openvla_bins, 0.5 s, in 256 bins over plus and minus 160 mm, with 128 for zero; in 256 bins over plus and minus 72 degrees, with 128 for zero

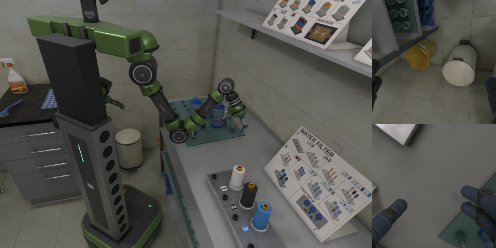R 243 29 1178, -4 83 56, -85 -33 41, 68, tips 0 -43 146, 12 42 147, -12 42 146. L -516 -96 1623, 31 60 74, -94 32 13, 126, tips 0 75 145, 12 -74 147, -12 -74 147. Base. Camera 883, 4 -83 -56

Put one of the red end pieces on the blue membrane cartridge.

120 66 203 129 108 114 138 128 128 128 128 128 128 128 128 128 128 128 128 128 128 128 255 128 128 128 128 128 128 128 128 128 128 128 128
